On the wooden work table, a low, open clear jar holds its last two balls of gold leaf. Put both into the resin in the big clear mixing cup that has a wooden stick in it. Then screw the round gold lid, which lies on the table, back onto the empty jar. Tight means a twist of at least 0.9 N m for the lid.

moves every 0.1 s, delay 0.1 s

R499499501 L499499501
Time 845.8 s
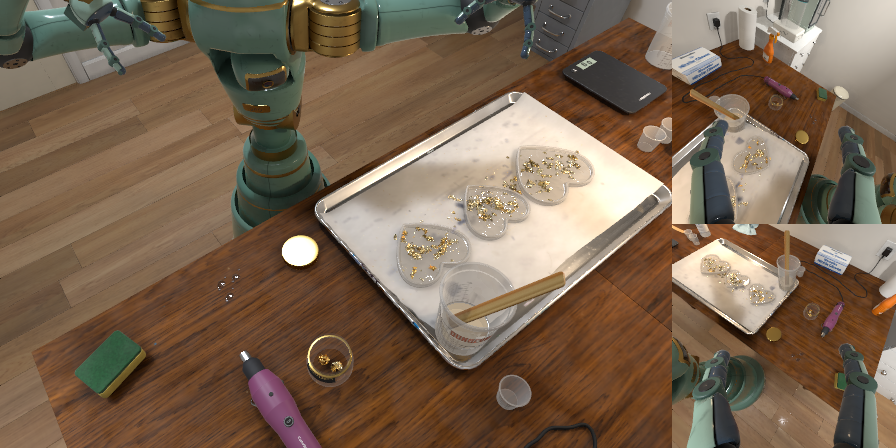C553 R432598395568568472472488405083t500451596i500549597e363614426 L552595399451551429413475542083t500550596i500451597e565623466

L497503498499500499500
L493509494498499498500
R499500502 L487517488497498497500
L481526480496498495500
L476535471494497493500
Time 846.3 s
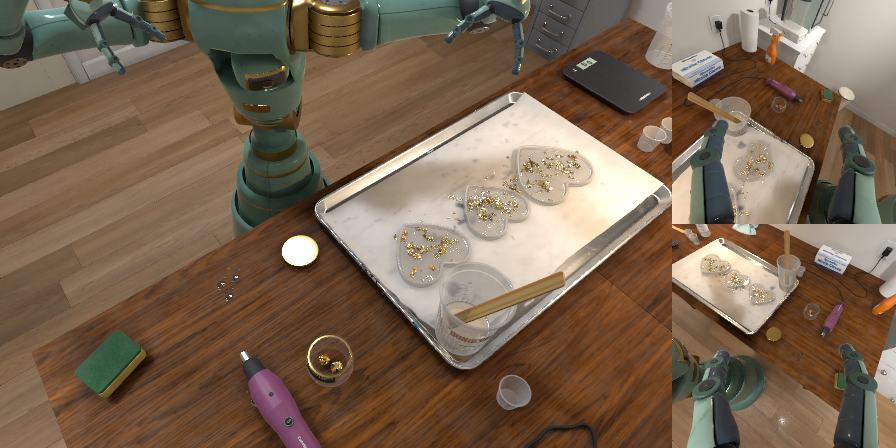C553 R432598395568568472472488405083t500451596i500549597e363614426 L548601394454551427411480541083t500550596i500451597e565624468

L473542462493495492500
L471545456492495491500
L471547451492495491500
L471549449492495491500
L468551451492495491500
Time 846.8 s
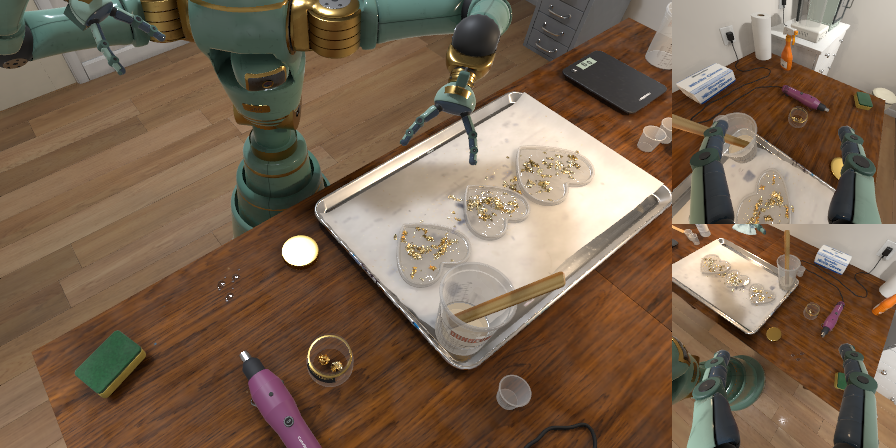C553 R432598395568568472472488405083t500450596i500549597e363614426 L534625370469547417406500535083t500550596i500451597e565623465

L466550458492494493500
L465548467493493496500
L464548474494492498500
L462549480494490500500
L463545486493489502500
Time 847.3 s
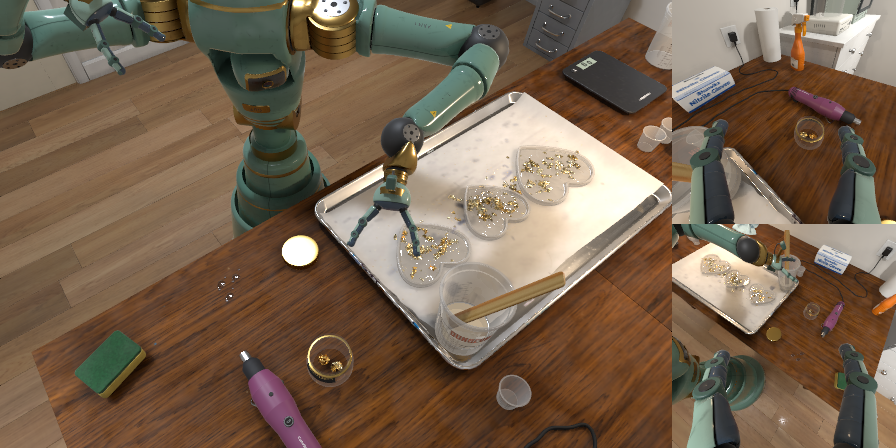C553 R432598395568568472472488405083t500450596i500549597e363614426 L515654350484539409403512522083t500550596i500451597e563627439

L471533493494491503500e482530468
L479523497496493503500e484537483
L483521498497494503500e485538490
L485523497498494503500e482538492
L486527492498494504500e478541494
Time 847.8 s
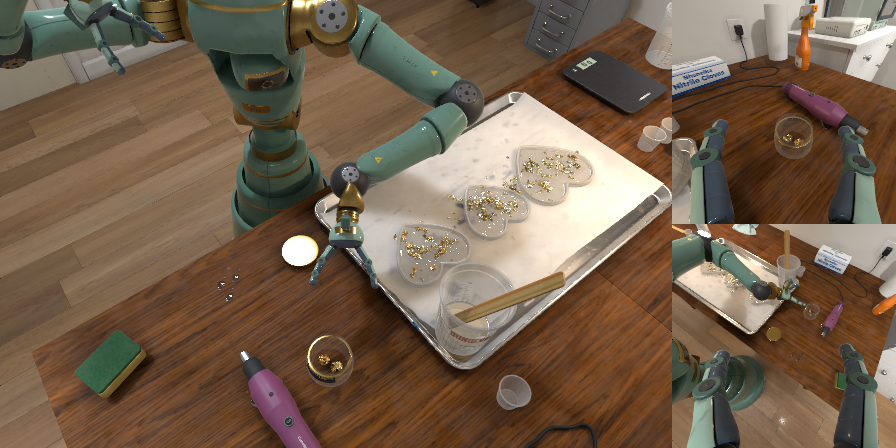C553 R432598395568568472472488405083t500450596i500549597e363614426 L501672345496531405400507506083t500550596i500451597e552649424

L489532488498495505500e476541498
L494527490499496504500e480532500
L498517494500498503500e487520501
L499508497
hold
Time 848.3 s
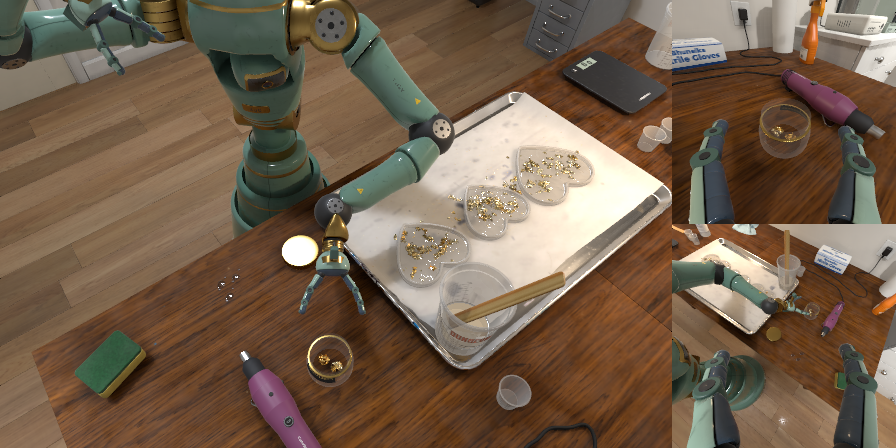C553 R432598395568568472472488405083t500450596i500549597e363614426 L498684340500530404400500500083t500550596i500451597e544662424

hold
L500499501
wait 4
L500497502
hold
hold
hold
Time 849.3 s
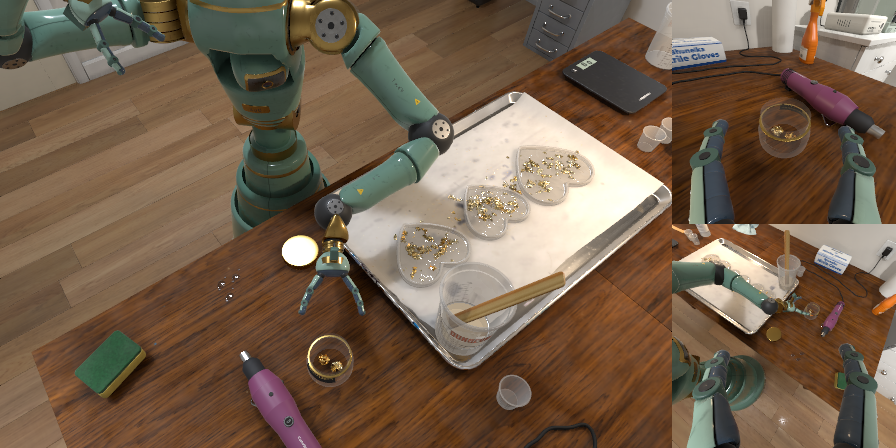C553 R432598395568568472472488405083t500450596i500549597e363614426 L498684341500529404400500500083t500550596i500451597e544663424

L499506498e494508501
L499513495e489515502
L499520491e483520503
L499524488e479523503
L500522486e478520501
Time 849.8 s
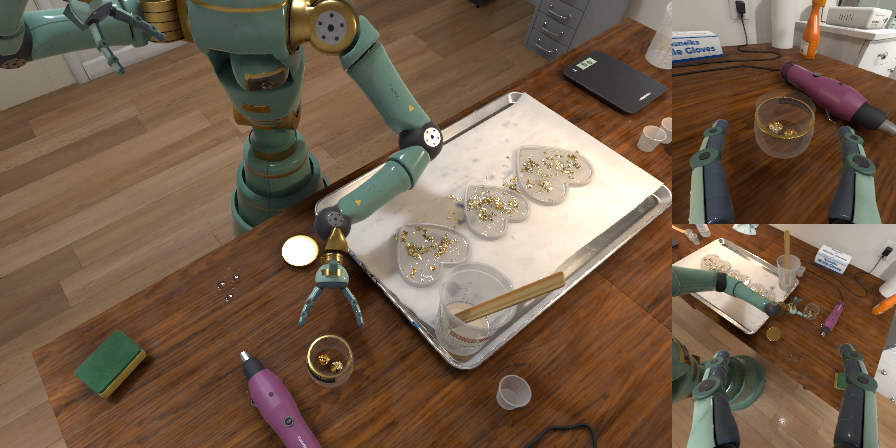C553 R432598395568568472472488405083t500450596i500549597e363614426 L497691337500529404400500500083t500550596i500451597e540668425

L500517484e478515497
L500512484e479511495
L500508485e481509494
L500506486e483506493
L500504489e486504493
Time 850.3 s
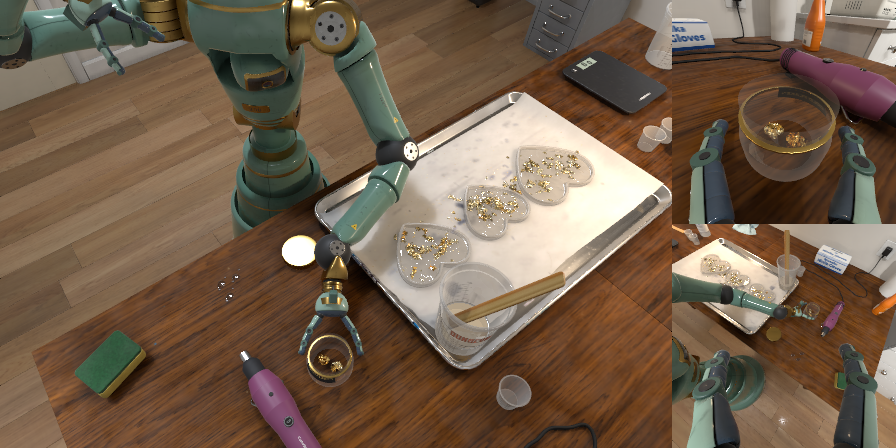C553 R432598395568568472472488405083t500450596i500549597e363614426 L497699327500529404400500500083t500550596i500451597e528677423

L499502495
hold
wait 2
Lt500491500i500512500
Lt500488500
Lt500489500i500511500
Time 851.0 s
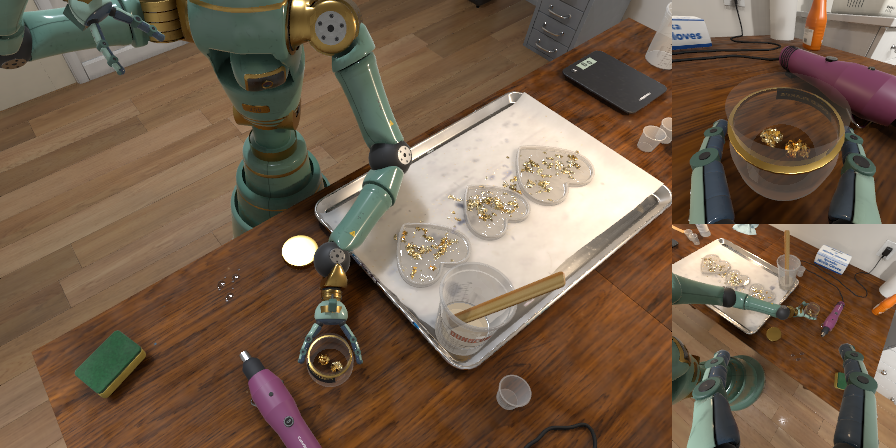C553 R432598395568568472472488405083t500450596i500549597e363614426 L497700326500529404400500500083t500547597i500454597e526677423

Lt500490502i500511503
Lt500476502i500541497
Lt500459496i500562480
Lt500454491i500565471
Lt500452489i500562469
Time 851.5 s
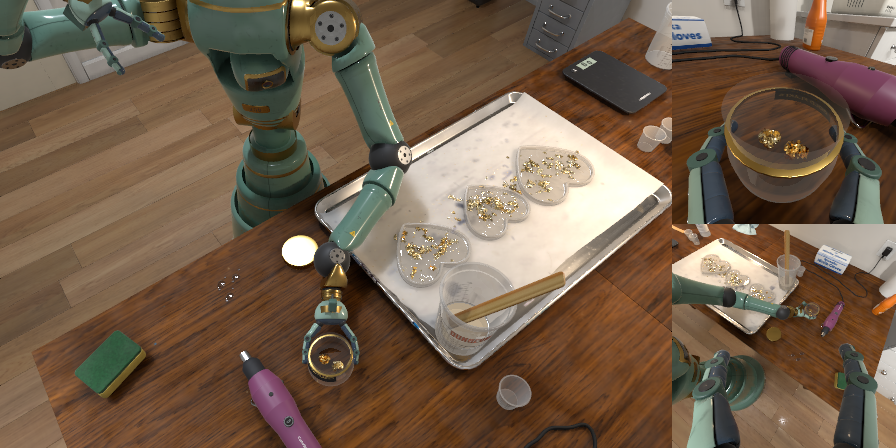C553 R432598395568568472472488405083t500450596i500549597e363614426 L497700326500529404400500500072t500542597i500459597e526677423

Lt500451487
Li500560470
hold
L500495500
L501489500e499500499
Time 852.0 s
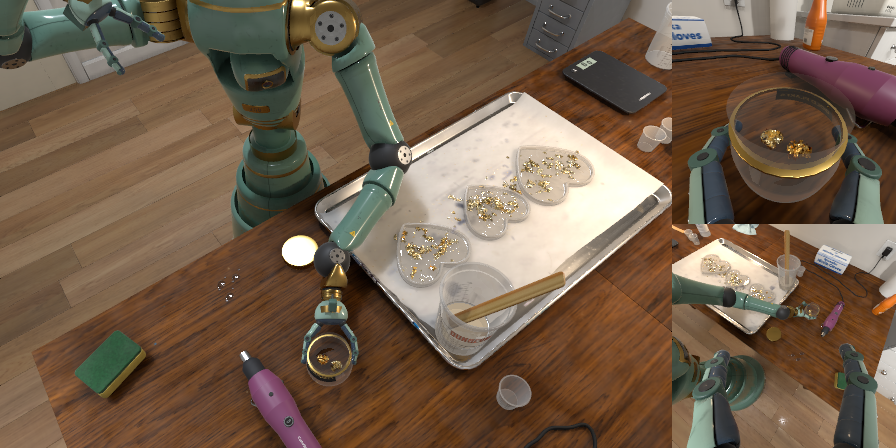C553 R432598395568568472472488405083t500450596i500549597e363614426 L497700326500529404400500500072t500545597i500462597e526677422

L502479502e501501501
L502469504500499499500e504498501
R503503501500498501500 L507461507500497497500e511493499
R506510499501495503500 L514454512500494495500e518488499
R512520496501491506500 L520451516500492493500e521485499
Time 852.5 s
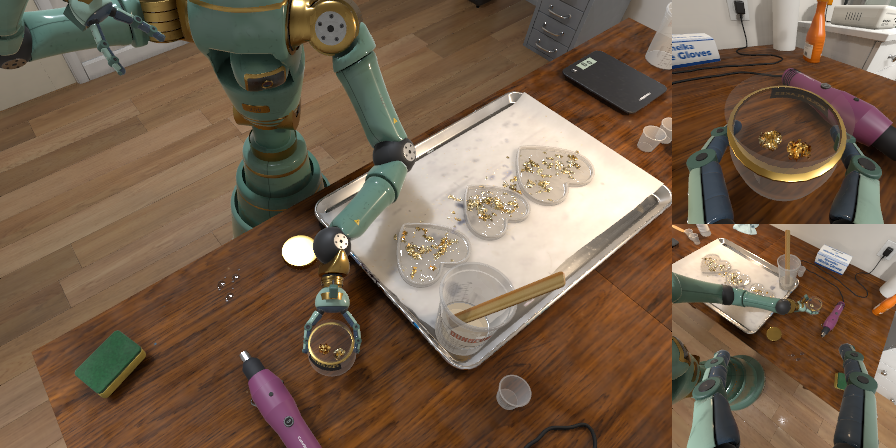C553 R432599395568568473474488404083t500450596i500549597e363614426 L499687327502529404400502498071t500543597i500461597e529676423

R519530495502486509500 L523449519500491491500e521483499
R525541494502481511500 L526451521501490490500e520482499
R530549492502477513500 L531456523501488488500e519482501
R532553492501476515500 L537464525501485485500e519483504
R533555492500475516500 L542473526501482483500e519483507
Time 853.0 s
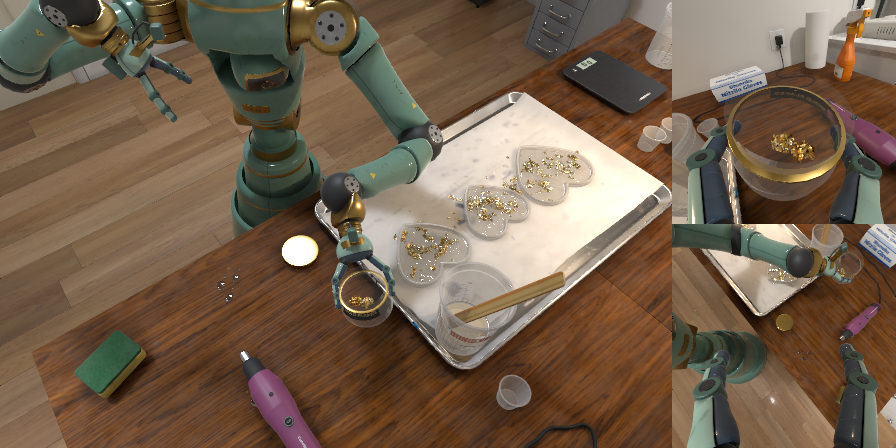C553 R443618391559580495505489401083t500450596i500549597e372620416 L512661337525528407404520480071t500543597i500461597e541666424

R533555493498475516500 L546482527501481482500
R533555493496475515500 L548491527501480481500
R532555493495475514500 L548497525500480481500
R532555493494475514500 L548499520500482482500e516484514
R532554493492475514500 L547500515501483484500e514483511
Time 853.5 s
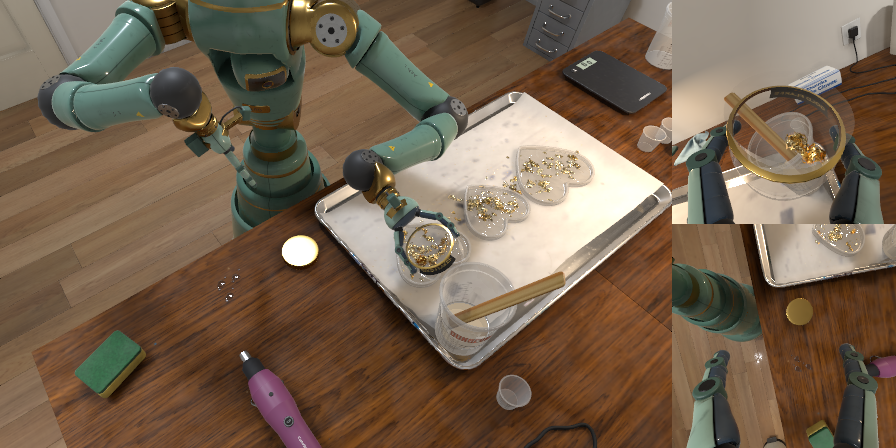C553 R461649387531594513553494416083t500450596i500549597e393629405 L538653351563514424429550450071t500543597i500461597e552658431

R532553493490476512500 L546500510501484485500
R529550494490478510500 L542500506501487487500
R524543495491480509500 L536500504501489489500
R518532497493484507500 L527500502500491492500
R512521498495490504500 L518500501500494495500
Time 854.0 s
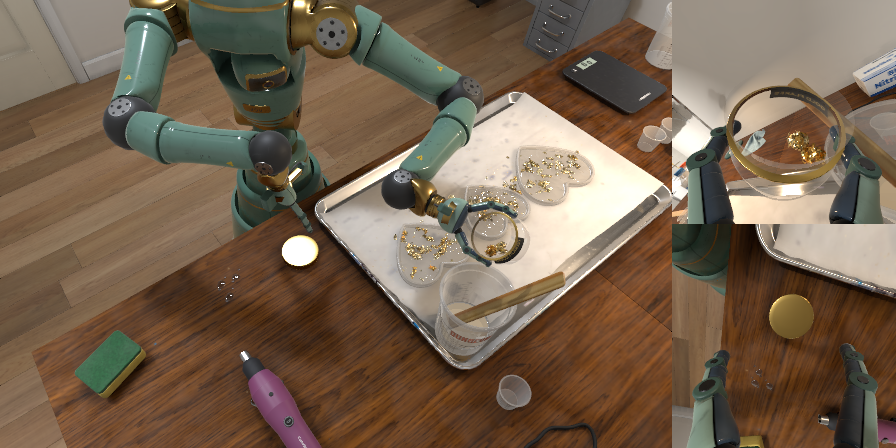C553 R479680382503600503586499450083t500450596i500549597e419637402 L565653357584494446463567435071t500543597i500461597e557651436

R506512499497495502500 L510500502500497497500
L503499502
R500500501
hold
hold
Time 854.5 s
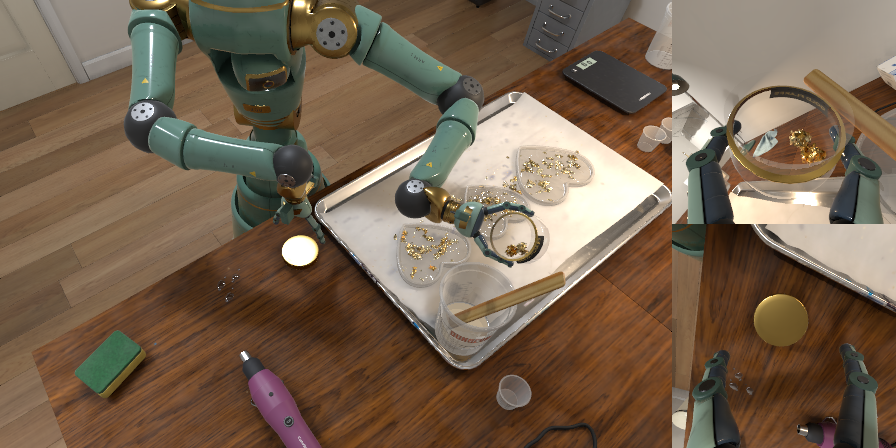C553 R481684382500600500590500456083t500450596i500549597e422639402 L569653357586491449468568434071t500543597i500461597e557651436

hold
hold
hold
R498498503
hold
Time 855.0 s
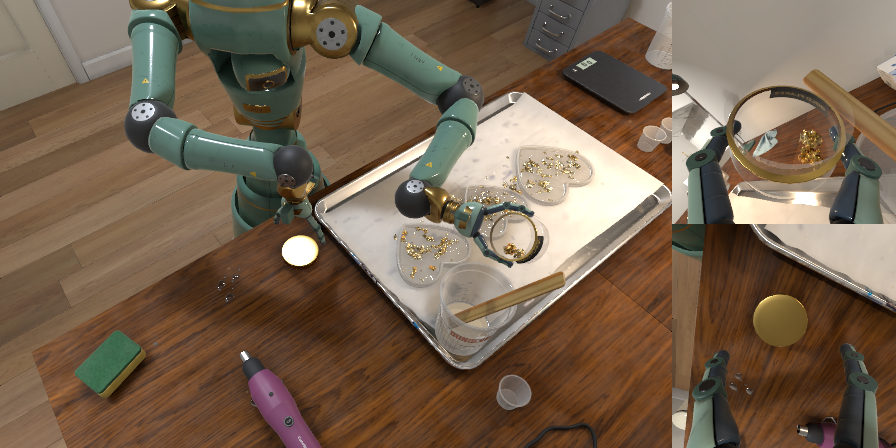C553 R481684382500600500590500456083t500450596i500549597e421639402 L569653357586491449468568434071t500543597i500461597e557651436

hold
hold
R499502501 L497499500508499495500
R499506502 L495498498516498490500
R499511503 L494497496521498487500
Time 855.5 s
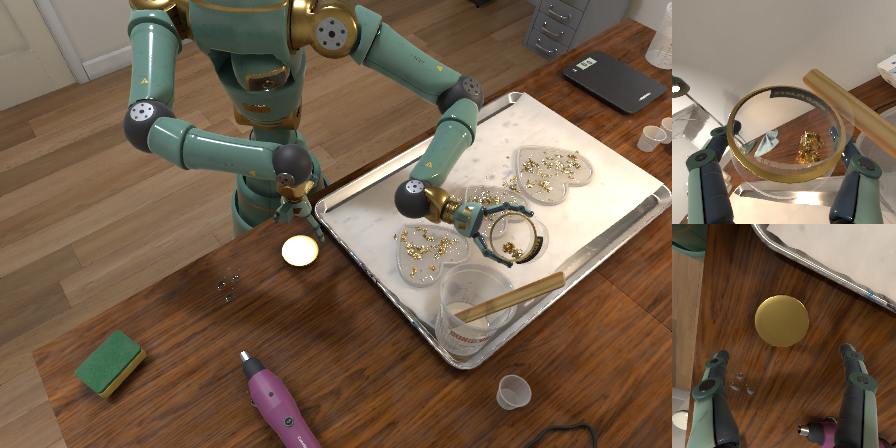C553 R481685382500600500590500456083t500450596i500549597e421639402 L568653356586491449470572437071t500543597i500461597e557651436

R499514503 L494497495525498485500
R499515503e502504501 L494498495526497484500
R499515503e502505501 L493498495526497484500
R499514503 L493498496526498485500
R499513502 L493498497525498485500e497497492
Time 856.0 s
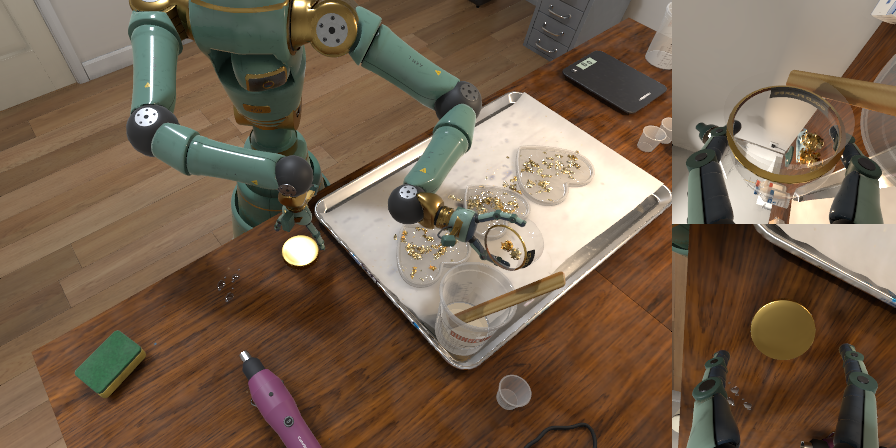C553 R481692383500600500590500456083t500450596i500549597e421642403 L565653353586491449496597476071t500543597i500461597e556651432

R499511502 L493499497523498486500e497498492
R499509502 L493500497522497487500e496500492
R499508501 L493500497520497488500
R499507501 L494500497518498489500
R499507501 L494500497517499490500
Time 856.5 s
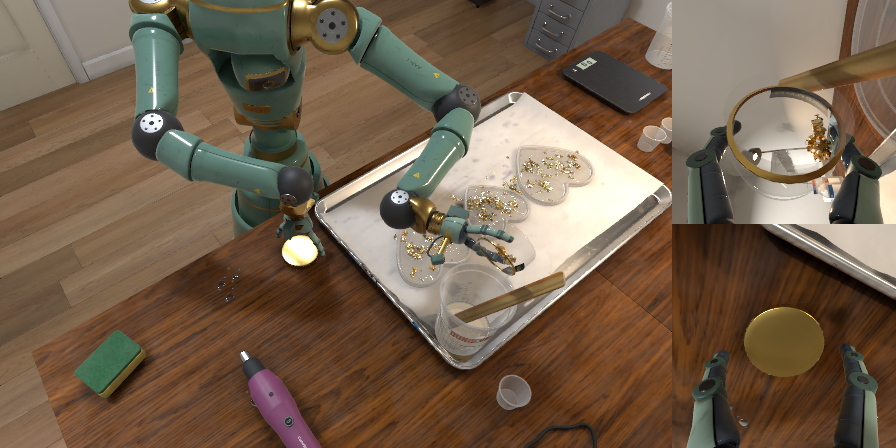C553 R481699383500600500590500456083t500450596i500549597e422645404 L562653350586491449522596520071t500543597i500461597e554650428

R499507501 L494499497516499491500
R499506501 L494498497514499491500
R499504501 L495497498513498491500
L495495498514498492500
R499500502 L495494498513499492500
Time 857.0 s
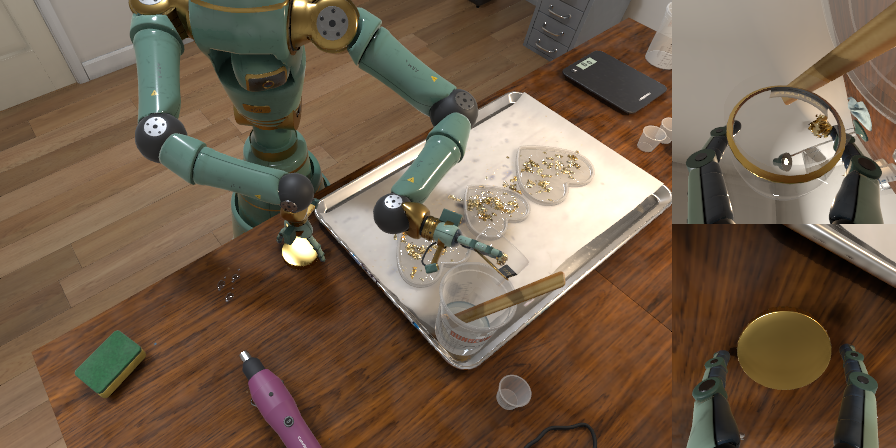C553 R481703383500600500590500456083t500450596i500549597e423647405 L559653348586491449537580547071t500543597i500461597e553650426

L495494498511499493500
L495495498510499494500
L497496500
L499498501501500499500
hold
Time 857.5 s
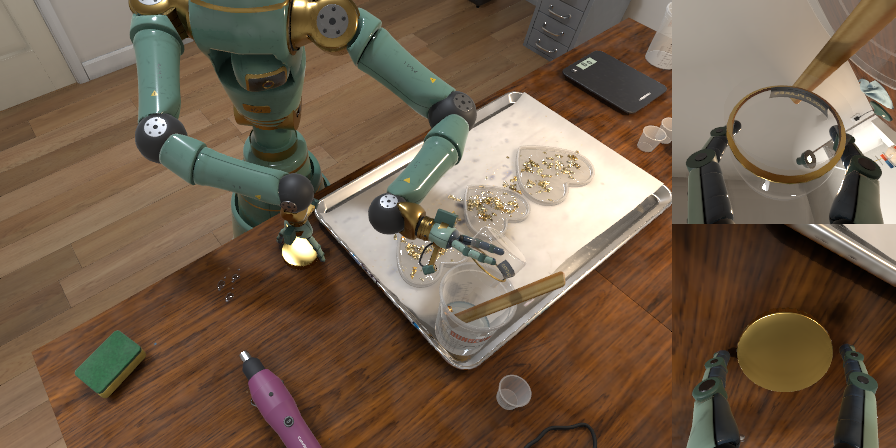C553 R481703383500600500590500456083t500450596i500549597e422647405 L557651347586491449544565562071t500543597i500461597e552650424

hold
L499498501500500500500
Lt500452487i500561469
hold
L499499502
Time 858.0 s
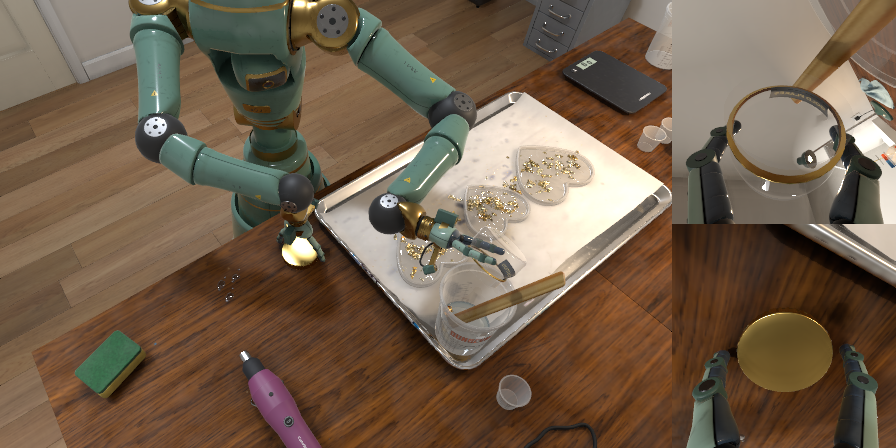C553 R481703383500600500590500456083t500450596i500549597e422647405 L557651347586491449544565562071t500543597i500461597e552650424

hold
hold
R499499500t500504500i500494500 L498498501494500506500
Rt500512500i500488500 L497497501487501514500
R500500500t500512500i500489500 L496497502479501521500
